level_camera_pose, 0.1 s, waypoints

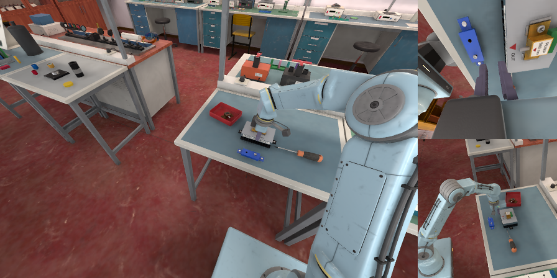R 211 505 464, -1 100 1, 42 0 91, 18. Camera 599, 0 75 67, 100 0 0
R553626366499600501542500591018

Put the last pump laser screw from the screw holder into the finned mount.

R553627357499600500543500590018
